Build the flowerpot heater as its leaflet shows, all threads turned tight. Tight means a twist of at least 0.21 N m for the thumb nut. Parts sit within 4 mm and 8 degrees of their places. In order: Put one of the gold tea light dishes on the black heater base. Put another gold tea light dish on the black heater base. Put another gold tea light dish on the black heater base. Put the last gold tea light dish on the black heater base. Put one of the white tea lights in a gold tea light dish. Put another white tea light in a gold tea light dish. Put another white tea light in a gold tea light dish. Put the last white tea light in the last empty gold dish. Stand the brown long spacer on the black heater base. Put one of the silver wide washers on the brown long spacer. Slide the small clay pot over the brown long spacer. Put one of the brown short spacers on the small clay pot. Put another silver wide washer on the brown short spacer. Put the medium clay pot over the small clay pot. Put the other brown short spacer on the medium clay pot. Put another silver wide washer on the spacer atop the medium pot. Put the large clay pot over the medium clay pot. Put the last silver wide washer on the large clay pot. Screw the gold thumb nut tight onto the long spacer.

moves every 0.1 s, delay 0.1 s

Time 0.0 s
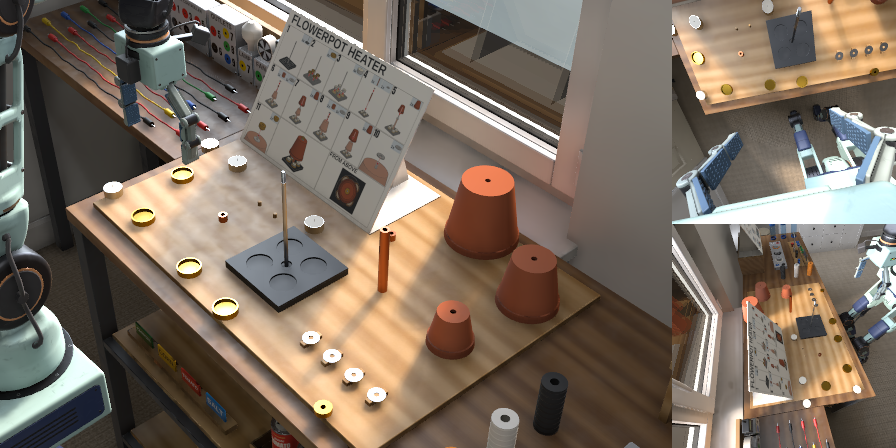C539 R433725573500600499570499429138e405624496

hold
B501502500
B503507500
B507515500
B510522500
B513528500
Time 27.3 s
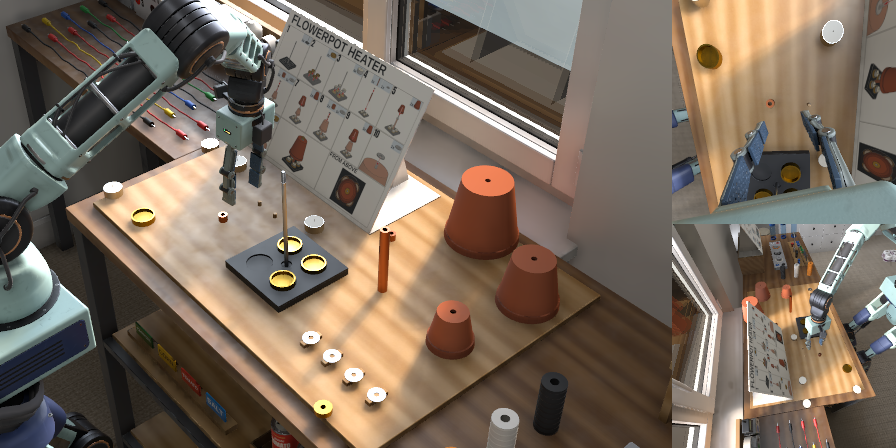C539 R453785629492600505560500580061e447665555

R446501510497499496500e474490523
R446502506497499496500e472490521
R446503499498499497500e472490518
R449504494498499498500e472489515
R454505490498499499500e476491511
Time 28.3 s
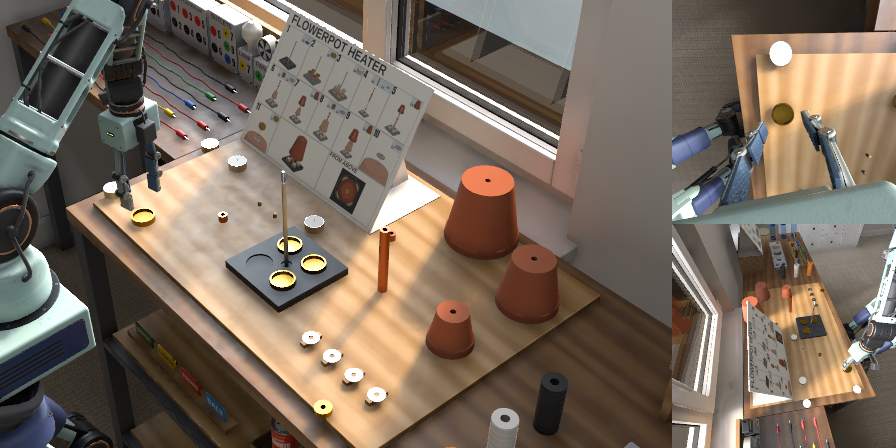C539 R409791628501600499558500582061e425658570

hold
hold
R500500500
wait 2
R501508500
R501515499
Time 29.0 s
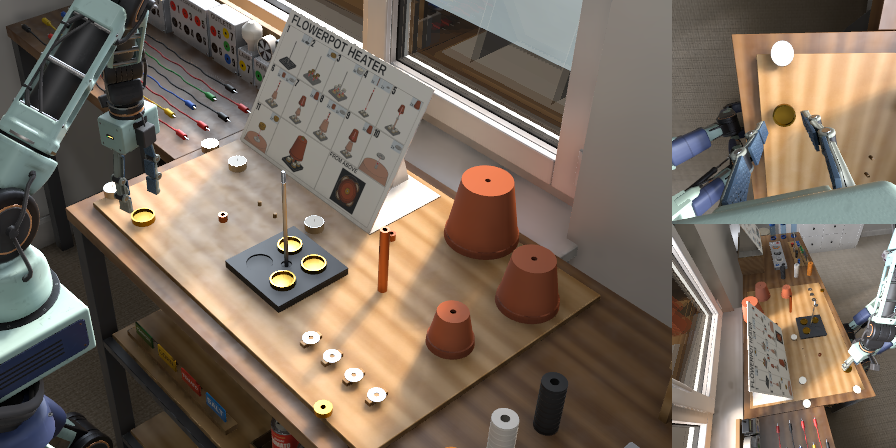C539 R409792628501600500558500582061e426658570

R500519499
R500518500
R500514501
R500508500
R500503500
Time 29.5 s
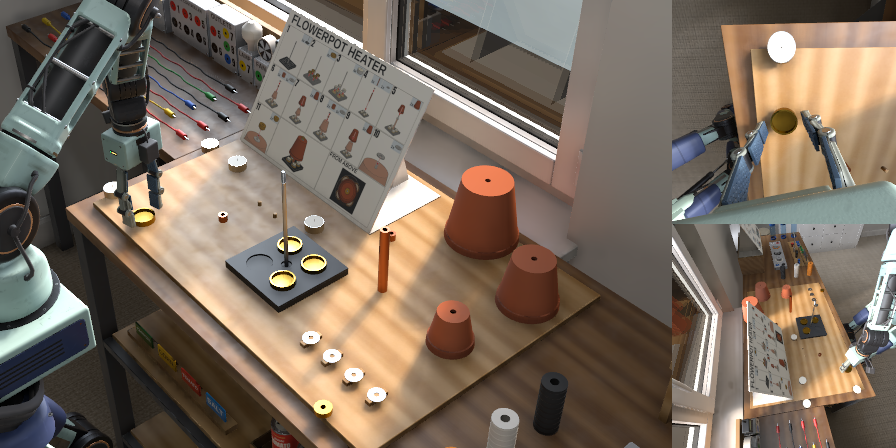C539 R409800628500600499558500582061e426663574

R500501500
hold
R500500500500500500480
hold
hold
hold
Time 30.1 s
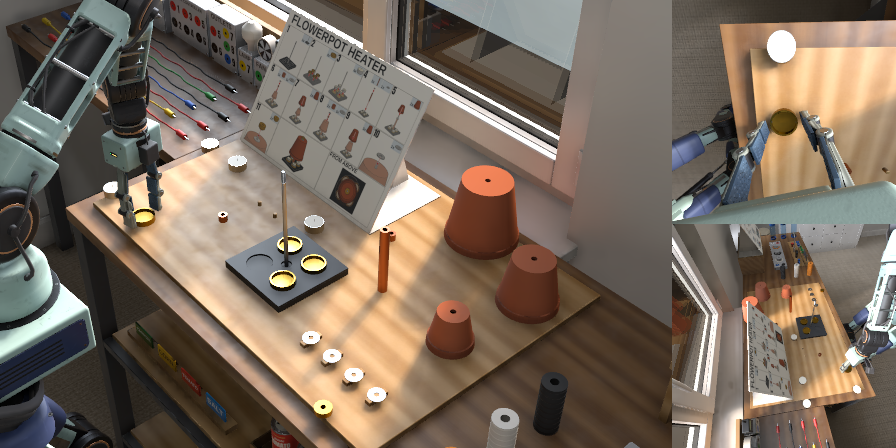C539 R409800628501600499558500582046e426663574

hold
hold
R500500500500500500493
R500500500500500500504
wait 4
R500491499
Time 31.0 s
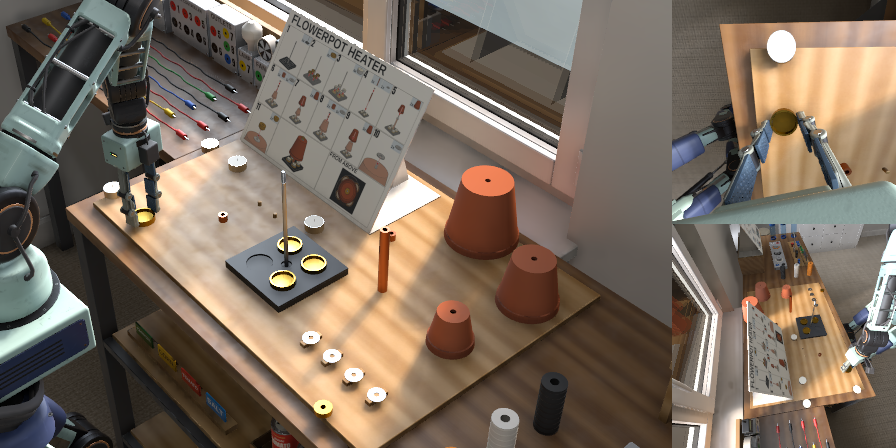C539 R409800628501600500558500582045e426663574

R503482498
R513481493
R523485486
R533487479500498501500
R539487476500497500500
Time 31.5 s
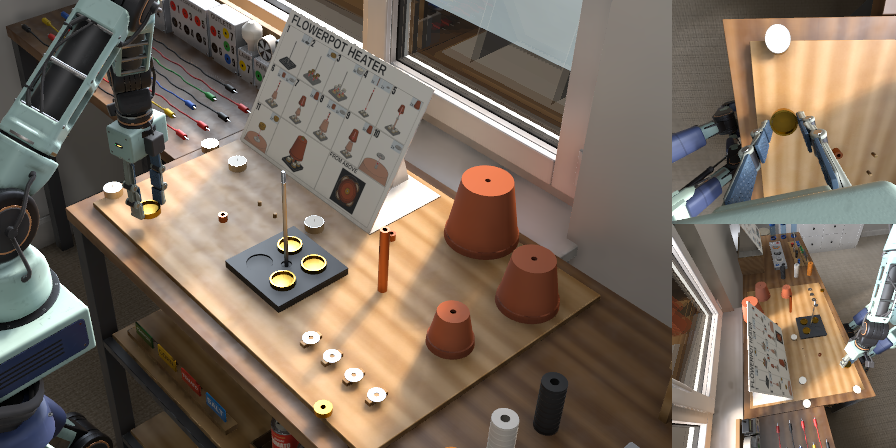C539 R416792623500600500557500582045e430656565

R543489473499497500500
R544491473499497500500
R543493474499497500500
R543493474500496500500
R544496473500496500500
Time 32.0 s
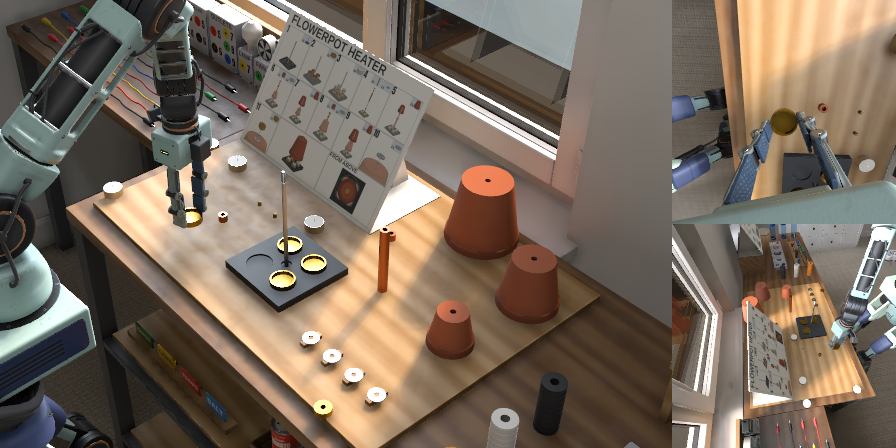C539 R439787609500600499552501585045e440652548

R544498472500497499500
R543500474500497499500e517503474
R541501475499497500500
R535504478499498500500
R526507484
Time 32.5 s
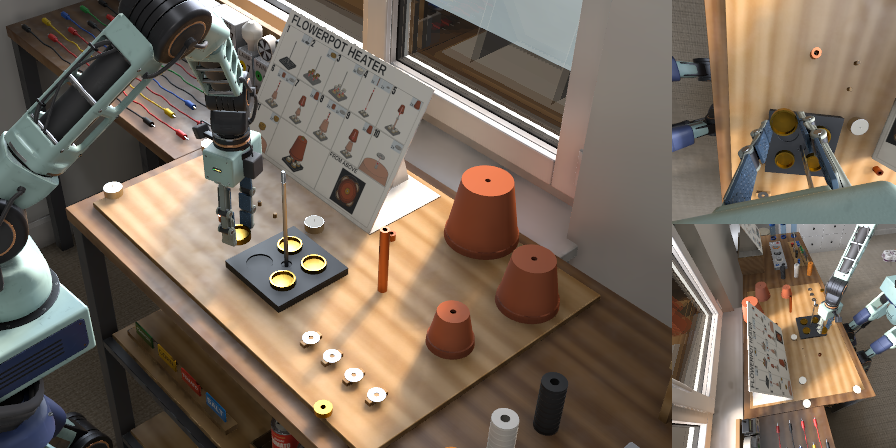C539 R462787594499600499547501588045e449654534

R514511491
R506512497
R501508500
hold
hold
